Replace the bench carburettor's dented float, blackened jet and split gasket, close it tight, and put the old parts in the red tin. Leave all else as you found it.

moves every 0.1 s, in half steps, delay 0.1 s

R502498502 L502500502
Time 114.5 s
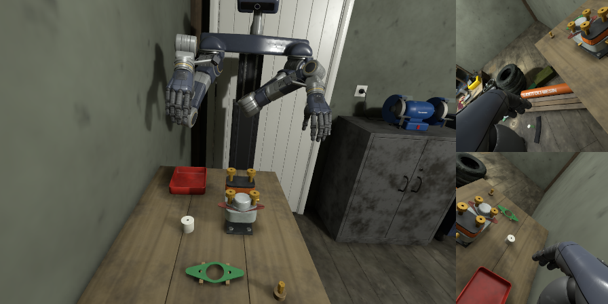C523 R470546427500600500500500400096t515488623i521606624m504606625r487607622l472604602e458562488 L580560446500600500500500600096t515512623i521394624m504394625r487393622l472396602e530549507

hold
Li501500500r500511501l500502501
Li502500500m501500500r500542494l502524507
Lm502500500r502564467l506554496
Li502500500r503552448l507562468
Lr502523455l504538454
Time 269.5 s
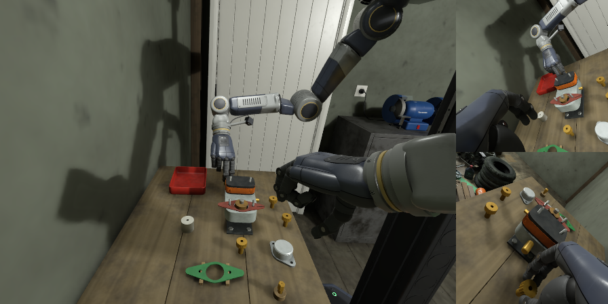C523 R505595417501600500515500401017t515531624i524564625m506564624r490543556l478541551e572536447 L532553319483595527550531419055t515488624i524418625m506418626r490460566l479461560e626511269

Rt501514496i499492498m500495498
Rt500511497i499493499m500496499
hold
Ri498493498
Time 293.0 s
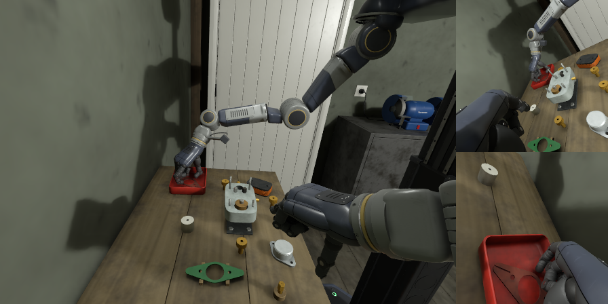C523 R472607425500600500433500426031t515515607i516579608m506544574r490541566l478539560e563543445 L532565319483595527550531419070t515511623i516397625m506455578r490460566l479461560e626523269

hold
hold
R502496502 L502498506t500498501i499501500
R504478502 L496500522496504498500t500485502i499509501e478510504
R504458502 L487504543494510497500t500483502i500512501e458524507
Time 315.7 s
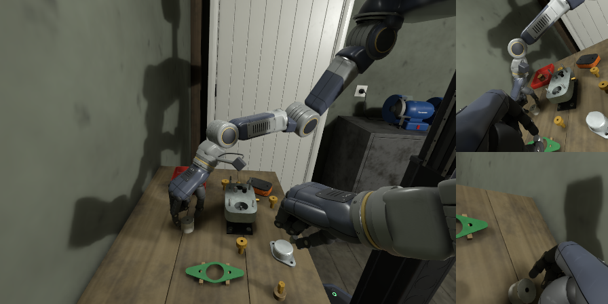C523 R480599367500600500423500436025t515519625i515575626m506543574r490540566l478539559e564544428 L532565319484595526550531419001t514465624i516442625m507456570r490459562l478460557e603558325

hold
Rt500505500i500495500
Rt500506500
Rt500506500i500494500
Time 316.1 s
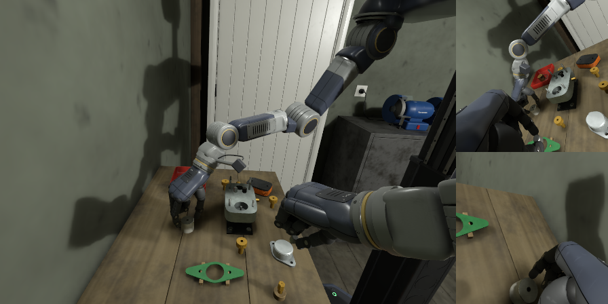C523 R480600367500600500423500436022t515521625i515572626m506543574r490540566l478539559e564544428 L532565319484595526550531419001t514465624i516442625m507456570r490459562l478460557e603558325

Rt500502500i500497500
Rt500505499i500495499m500500499r500500499
Rm500500497r500500498l501501498
Rt500505499i500495499r500500497
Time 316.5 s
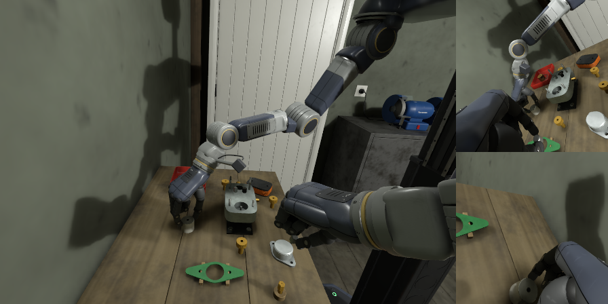C523 R480600367500600500423500436016t515525625i515569625m506543574r490540565l478539559e564544428 L532565319484595526550531419001t514465624i516442625m507456570r490459562l478460557e603558325

Rm500500497r500500497l501500497
Rm500500497l500500498
Rr500501498
hold
R502496500
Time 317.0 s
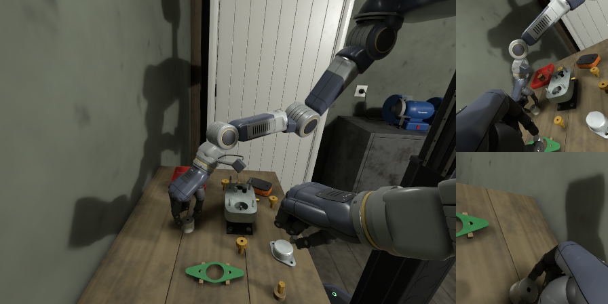C523 R480600367500600500423500436016t515525624i515568625m506544569r490540561l479540556e564544428 L532565319484595526550531419001t514465624i516442625m507456570r490459562l478460557e603558325

R502476500
R502452502
R504424504
R510404503500498500500
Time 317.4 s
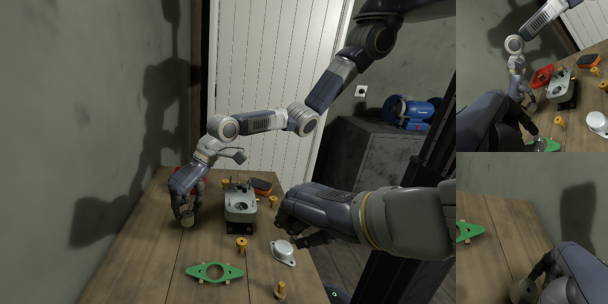C523 R481593367500600500423500436016t515525624i515568625m506544569r490541561l479540556e564544428 L532565319484595526550531419001t514465624i516442625m507456570r490459562l478460557e603558325

R528406504500496500500
R553424508500492498500
R585456511500488498500
R607482513500484500500
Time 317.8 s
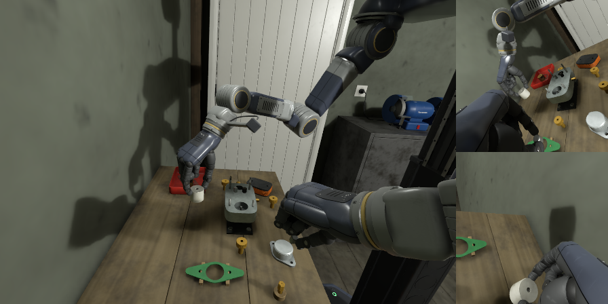C523 R488574368499600500426499433016t515525624i515568625m506544569r490541561l479540556e565545430 L532565319484595526550531419001t514465624i516442625m507456570r490459562l478460557e603558325

R614496515500484500500
R603500514500486498500
R577514508502488498500
R547526506502492498500
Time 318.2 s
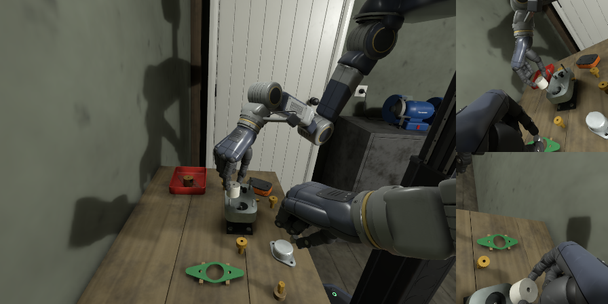C523 R511573370499600500434499425016t515525624i515568625m506544569r490541561l479540556e581553435 L532565319484595526550531419001t514465624i516442625m507456570r490459562l478460557e603558325

R522534504 L500500502
R508532501
R504520500
R502506500
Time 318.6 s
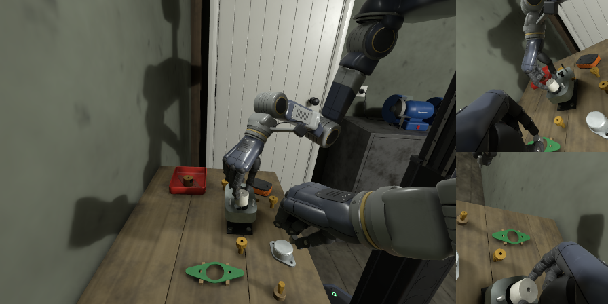C523 R515580371500600500436501423016t515525624i515568625m506544569r490541561l479540556e587555436 L532565319484595526550531419001t514465624i516442625m507456570r490459562l478460557e603558325

hold
hold
R502506502
R502512502
R502514502
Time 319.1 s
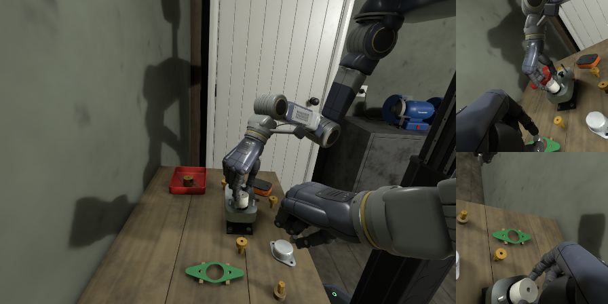C523 R515581371500600500436500423016t515525624i515568625m506544569r490541561l479540556e588556436 L532565319484595526550531419001t514465624i516442625m507456570r490459562l478460557e603558325

R502512502
hold
R504502502
hold
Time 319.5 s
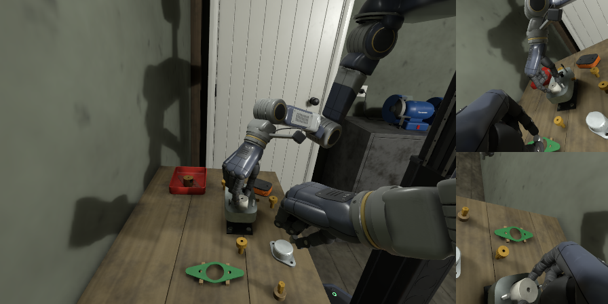C523 R515584371500600500436500423016t515525624i515568625m506544569r490541561l479540556e589556436 L532565319484595526550531419001t514465624i516442625m507456570r490459562l478460557e603558325

hold
R502510500
R502518500t500503499i500496499
R502514502t500501500i500499500
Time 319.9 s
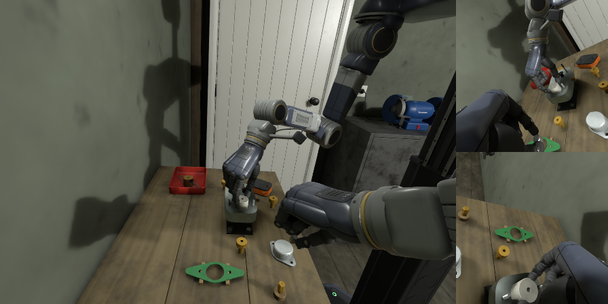C523 R515585371500600500436500423015t515525624i515568625m506544569r490541561l479540556e589556436 L532565319484595526550531419001t514465624i516442625m507456570r490459562l478460557e603558325

R500502502t500499500i500501500
Rt500498500i500503500
Rt500497500i500504500
Rt500496500i500504500
